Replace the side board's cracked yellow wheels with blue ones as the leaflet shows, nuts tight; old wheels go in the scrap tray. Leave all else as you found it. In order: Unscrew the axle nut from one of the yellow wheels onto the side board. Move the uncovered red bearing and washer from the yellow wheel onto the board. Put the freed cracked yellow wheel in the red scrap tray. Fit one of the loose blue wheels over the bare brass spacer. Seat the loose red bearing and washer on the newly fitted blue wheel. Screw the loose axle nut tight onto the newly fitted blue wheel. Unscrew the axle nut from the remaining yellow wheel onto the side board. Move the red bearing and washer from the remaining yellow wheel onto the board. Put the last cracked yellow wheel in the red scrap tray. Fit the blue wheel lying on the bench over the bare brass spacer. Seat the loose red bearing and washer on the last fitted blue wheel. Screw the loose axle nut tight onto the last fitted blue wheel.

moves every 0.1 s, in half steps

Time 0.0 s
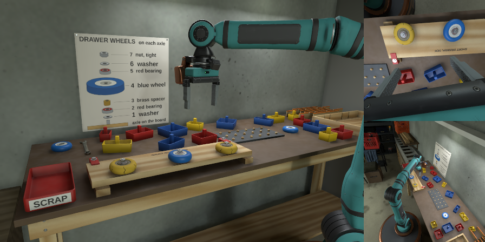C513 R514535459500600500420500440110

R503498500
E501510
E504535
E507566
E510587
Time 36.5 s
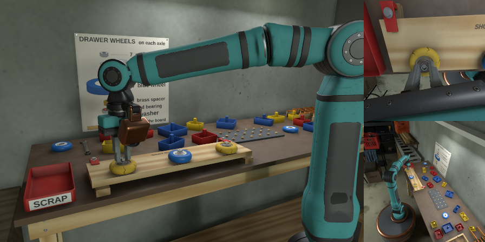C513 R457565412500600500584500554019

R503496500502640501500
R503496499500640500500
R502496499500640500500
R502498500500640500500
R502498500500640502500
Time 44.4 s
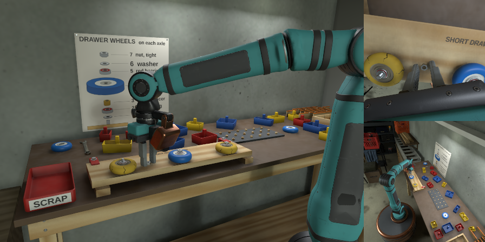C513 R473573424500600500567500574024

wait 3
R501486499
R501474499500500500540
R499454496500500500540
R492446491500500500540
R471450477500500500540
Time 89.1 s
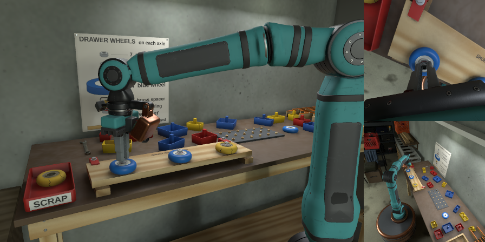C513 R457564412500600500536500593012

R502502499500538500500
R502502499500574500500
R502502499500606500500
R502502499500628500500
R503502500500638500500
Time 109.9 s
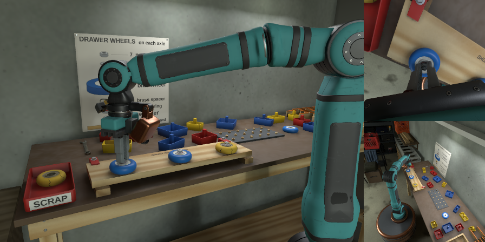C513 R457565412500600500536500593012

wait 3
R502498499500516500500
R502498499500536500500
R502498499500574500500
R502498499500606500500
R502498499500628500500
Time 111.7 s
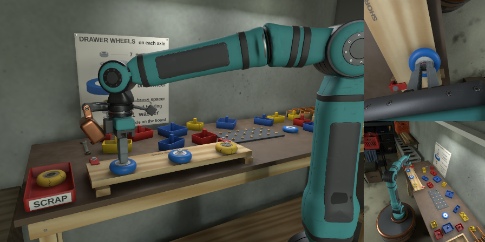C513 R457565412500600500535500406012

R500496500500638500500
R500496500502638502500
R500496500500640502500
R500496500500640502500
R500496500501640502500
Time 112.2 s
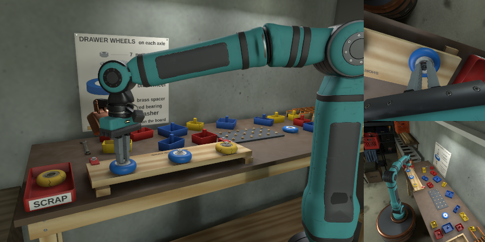C513 R457565412500600500438500421012

R500496500501640502500
R500496500502640501500
R502496501502640501500
R502496501500638500500
R502496500500638500500
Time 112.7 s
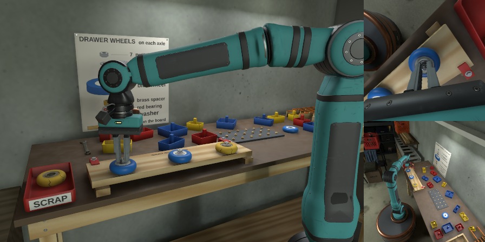C513 R457565412500600500401500513012

R502496500500634500500
R502496499500610500500
R503496501500580500510
R503496500500544500507
R503496500500520500500
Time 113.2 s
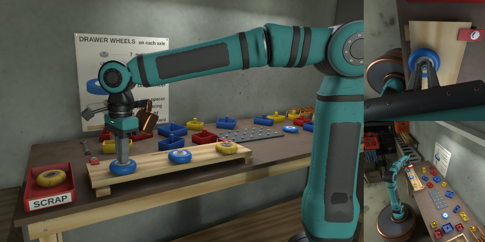C513 R457566412500600500435500576012

hold
hold
hold
R503498500500498500500
R503498500500484500500
R503498500500464500500
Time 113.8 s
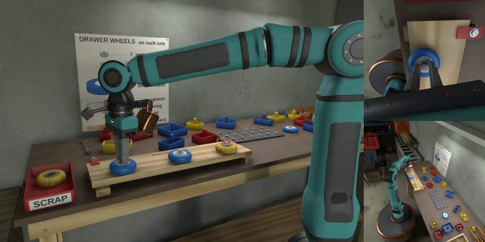C513 R457565412500600500436500577019

R503498500500428500500
R503498500500398500500
R502498499500378500500
R502498499501370502500
R502498499501368502500
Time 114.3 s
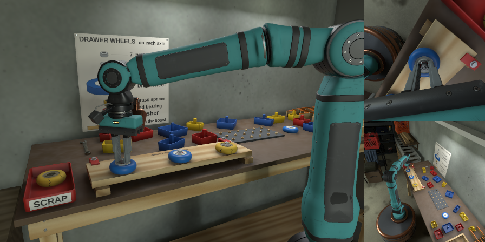C513 R457566412500600500401500517019

R502496500500368502500
R502496500500368500500
R502496500500368500500
R504498500500368500500
R503498500500368500500
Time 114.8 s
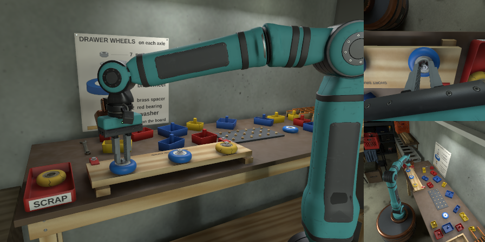C513 R457565412500600500431500428019

R503498500500368500500
R502498499500368500500
R502498499500370500500
R504496499500370500500
R504496500500368500500
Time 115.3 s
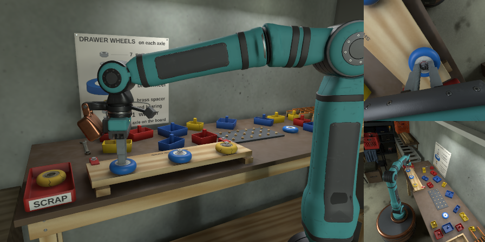C513 R457566412500600501521500402019

R504496501498368500500
R502498501498368499500
R502498501500368500500
R501498499500368500500
R503498498500372500500
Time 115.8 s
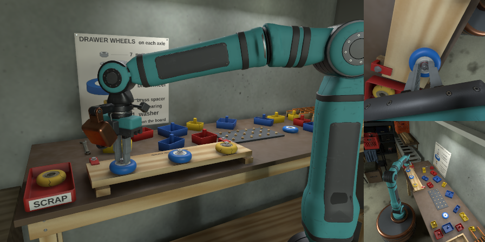C513 R457566412500600500593500462019

R502498499500396500500
R502498500500424500500
R502496500500458500500
R504496500500480500500
hold
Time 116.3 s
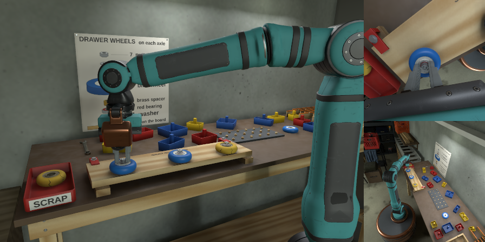C513 R457565412500600500599500515019

R502498500500500500481
hold
hold
hold
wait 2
R502498498500516500500
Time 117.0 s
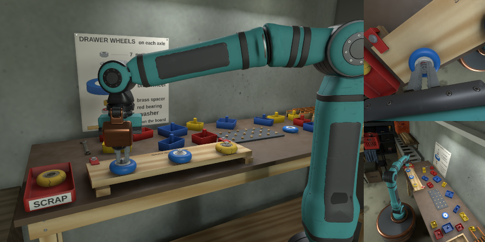C513 R457565412500600500599500515012

R502498498500536500500
R502498498500572502500
R502498500500600502500
R502498500500620502500
R502498500498626500500
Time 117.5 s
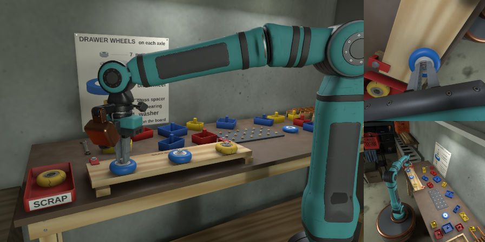C513 R457565412500600500589500455012

R502498499498628501500
R502498499501628502500
R501498499501630501500
R501498498502630501500
R501498498499630502500
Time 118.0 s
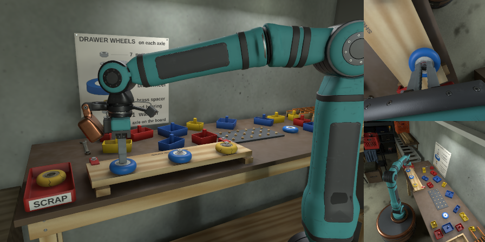C513 R457566412500600500515500401012

R502498500500628502500
R502498500500628502500
R502498500500628500500
R502498499500630500500
R502498499500630500500
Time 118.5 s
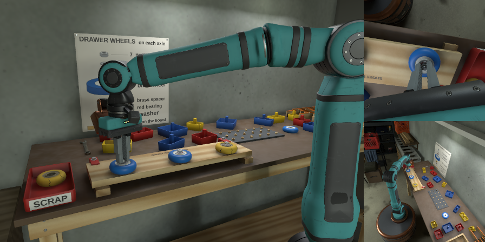C513 R457566412500600500428500430012

R502498499500630500500
R503498500500628500500
R502498501500628500500
R502498501500628500500
R502496500500630500500
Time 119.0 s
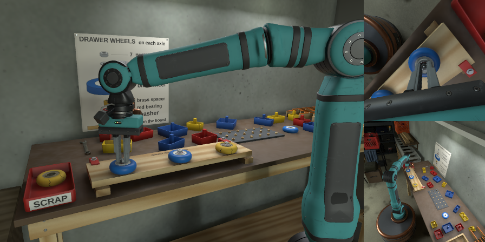C513 R457566412500600500402500518012

R502496500500630500500
R502496499500630500500
R502496499500624500500
R503498500500602500500
R503498500500576500500
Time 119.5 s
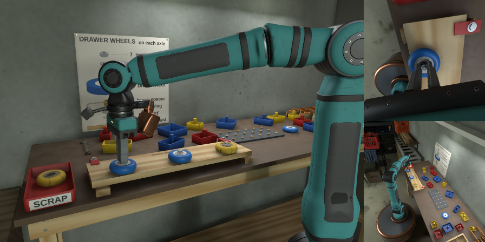C513 R457566412500600500450500587013

R503498499500544500500
hold
R503498499500508500500
hold
hold
R502498501500502500511
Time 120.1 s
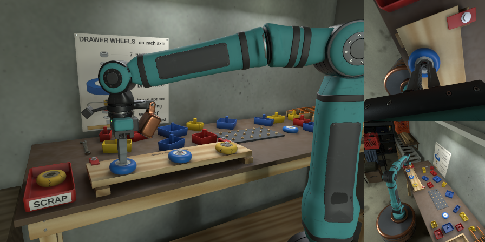C513 R457566412500600500462500593013

hold
hold
R503496499
hold
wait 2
R504484501500502500500
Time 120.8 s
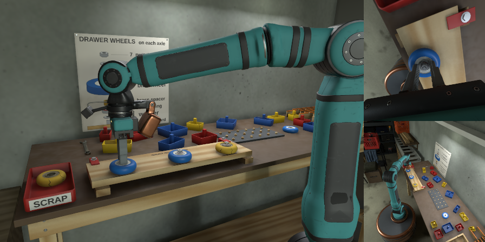C513 R457566412500600500463500593024

R507468503
R527450513500506500500
R554442526500508500504
R587450542500512500500
R608464553500514500500
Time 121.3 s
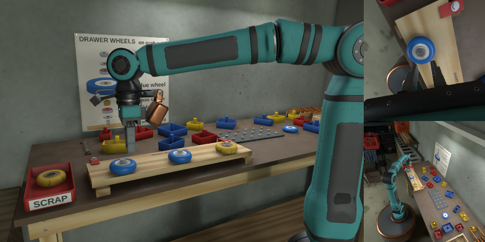C513 R464557416500600500467500594028

R619482559500516500500
R623492561500518500500
R625496563500518500500
R626498563500518500500
R627498563502518499500
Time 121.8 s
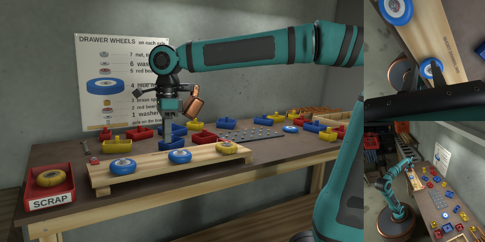C513 R489555429499600499479501598028

R625498564502518498500
R624498564502518498500
R626498563500518500500
R625500563500518498500
R624502561502518498500
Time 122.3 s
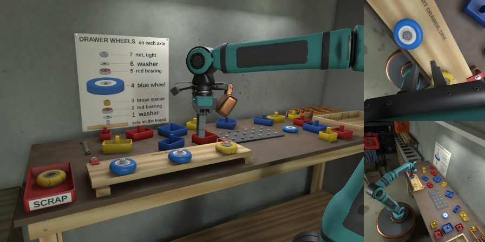C513 R516555443499600499492501600028

R618508559502516498500
R607512556502514498500
R583520542502510498500
R554524527
R526518514
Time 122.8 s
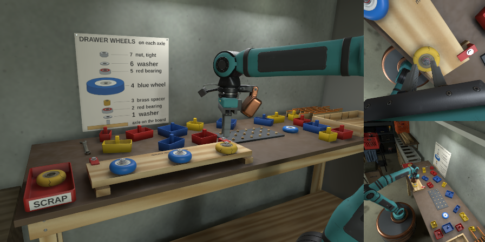C513 R536558453499600499501501600028

R510510506
hold
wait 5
R500498498
hold
hold
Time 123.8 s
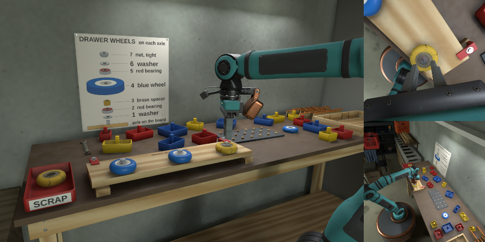C513 R537560454500600500502500600028

R500504498500502500493
R500512498
R498520498500504500500
R498524498
R500524498
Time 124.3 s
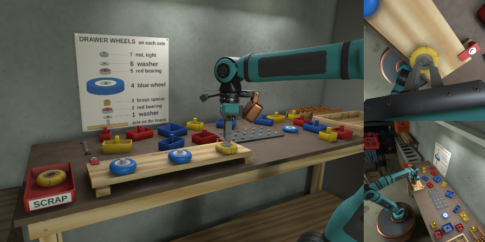C513 R537563454500600500503500600021

R500520498500502500500
R500512500
hold
hold
hold
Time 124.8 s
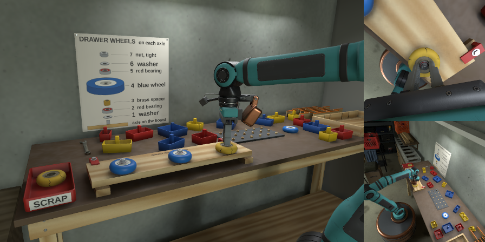C513 R537565454500600500504500600021

R502500498500500500479
hold
hold
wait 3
R500498498500484500500
R500498498500464500500
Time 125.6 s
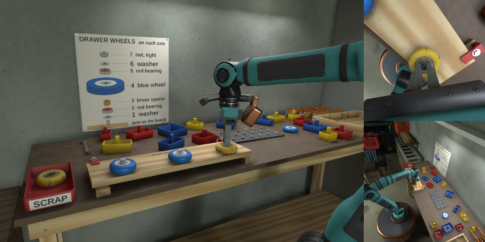C513 R537565454500600500503500600012

R500498498500426500500
R500498498500392502500
R500498498500370502500
R501498498500362500500
R501498498500362500500
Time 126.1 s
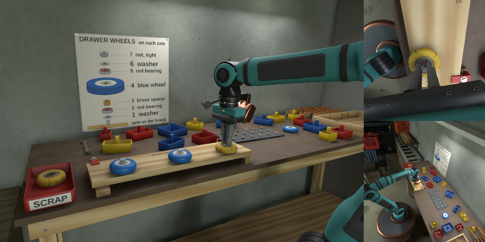C513 R537565454500600500434500575012

R501498498500360500500
R502498499500360500500
R502498499500360500500
R500498498500362500500
R500498498500362500500
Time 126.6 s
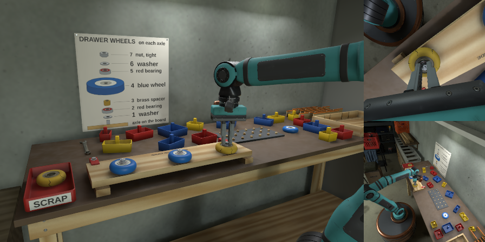C513 R537565454500600500402500483012

R500498498500360500500
R501498498500360500500
R501498498499360502500
R501498499499360501500
R499498498500360500500
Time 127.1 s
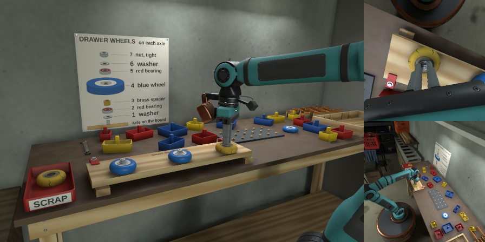C513 R537565454500600500464500407012

R499498498500360500500
R500498498500360500500
R500500498500362500500
R501500498500362500500
R501500498500360500500
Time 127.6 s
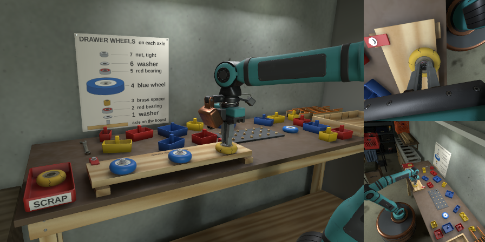C513 R537565454500600500561501421012

R501500498498360499500
R500500497499360498500
R501500497500360500500
R499500498500366500500
R500500498500390500500
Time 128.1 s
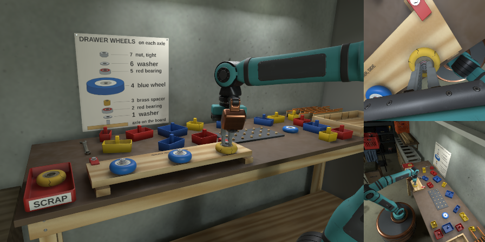C513 R537565454499600500599501512012

R500498498500422498510
R501498498500456500507
R501498498500480500500
hold
R501498498500502500500
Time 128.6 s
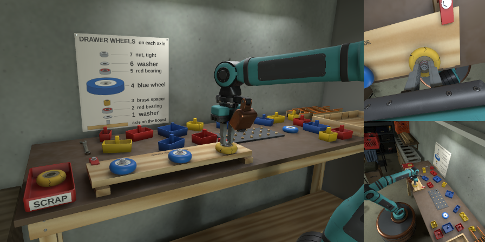C513 R537565454500600500589500546019

R501500498500516500500
R501500498500538500500
R500498500500574500500
R500498500500606500500
R500498500500628500500
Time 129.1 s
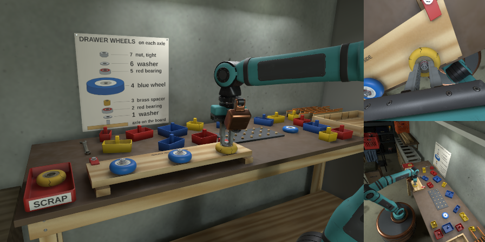C513 R537565454500600500599500512019

R502498498500636500500
R502498498500640500500
R501498498500640500500
R500498500500640500500
R500498500500640500500
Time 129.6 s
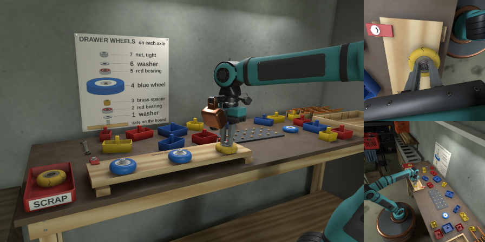C513 R537565454500600500562500422019

R501498498500640500500
R501500498500638500500
R501500498502638501500
R500498498502640500500
R502498498500640500500
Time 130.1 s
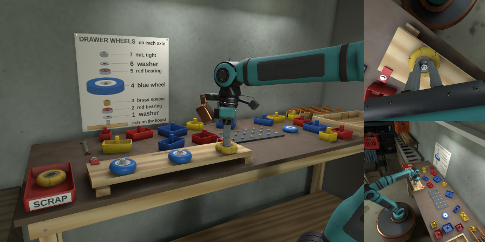C513 R537565454500600500465500406019

R502498499500640500500
R502498499500640500500
R500498500500640500500
R501498498500638500500
R501498498500638500500
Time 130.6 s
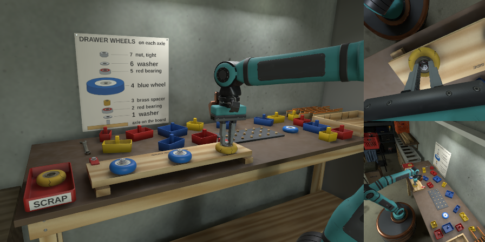C513 R537565454500600499402500482019

R500498498500638500500
R500498498502640500500
R500500500502640500500
R502500499500640500500
R502498499499640498500
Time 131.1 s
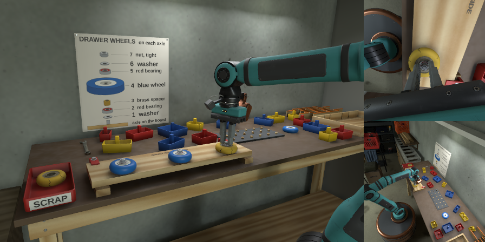C513 R537565454500600500434499575019

R501498499499634499500
R500498500500610500500
R500498500500578500500
R500498498500544500500
hold
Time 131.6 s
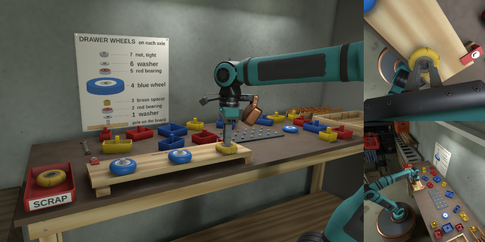C513 R537565454500600500502500600019

R500498498500506500500
R502498498500502500481
R502498500500500500500
hold
hold
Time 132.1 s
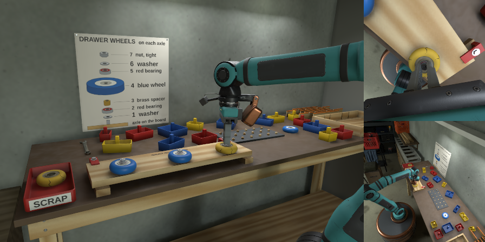C513 R537565454500600500504500600012

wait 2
R502498498500484500500
R502498498500462500500
R502498498500426500500
R502498498500394500500
R500498498500372500500
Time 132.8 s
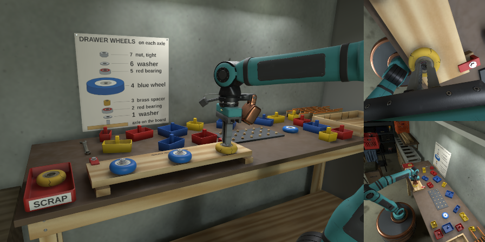C513 R537565454500600500469500595012

R501498498500362500500
R501498498500360500500
R501498498500360500500
R502498499500360500500
R502498499500360500500
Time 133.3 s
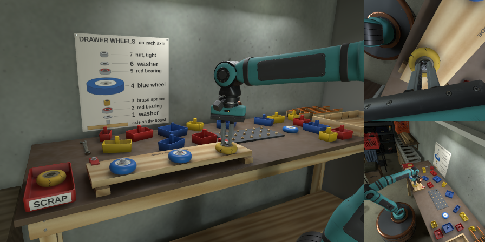C513 R537565454500600500403500523012

R500498500500360500500
R500498500500360500500
R500498500500362500500
R500498500499362502500
R500498500499360502500
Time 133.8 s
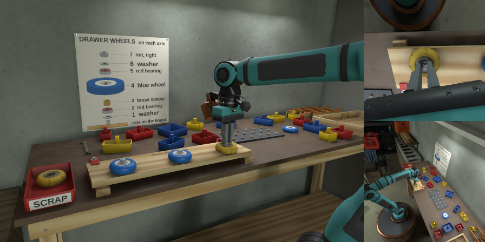C513 R537565454500600500430500429012

R500500500500360500500
R499500498500360500500
R499500498500360500500
R500500498500360500500
R500500498498360500500
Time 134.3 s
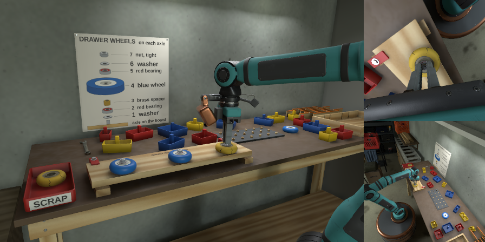C513 R537565454500600501525501403012

R501500498498362499500
R501500498498362499500
R500500497500360500500
R500500497500360500500
R501500497500360500500
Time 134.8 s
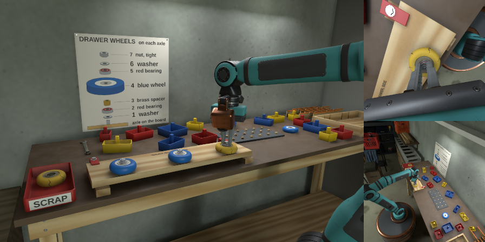C513 R537565454500600500596501472012

R499500498499366498500
R500500498500390498500
R500500498500420500510
R501500498500456500507
hold
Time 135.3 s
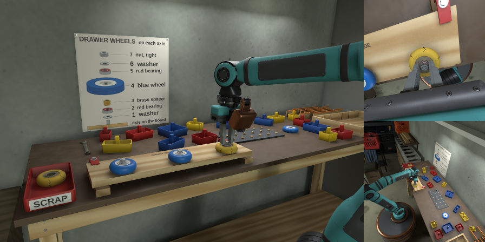C513 R537565454499600500590500544019

R501498498
R501498498500502500500
R501498498500516500500
R501498498500536500500
R501498498500574500500
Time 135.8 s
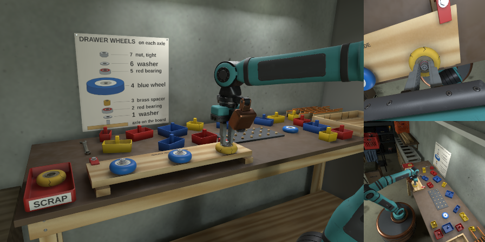C513 R537565454500600500592500539019

R500498500500606500500
R500498500500628500500
R500498500500636500500
R502498498500640500500
R501498498500640500500
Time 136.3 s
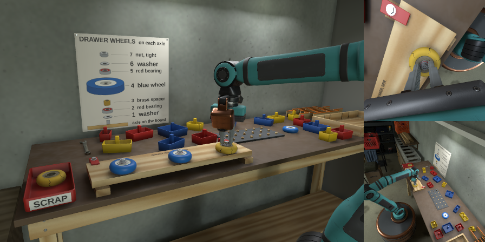C513 R537565454500600500589500454019

R502498499500640500500
R502498499500640500500
R501498498502640501500
R501498498502640501500
R501498498502638501500
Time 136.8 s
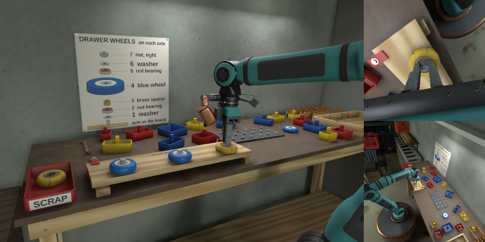C513 R537565454500600500505500400019

R500498500500638500500
R500500500500640500500
R502500499500640500500
R502498499501640502500
R501498499501640501500
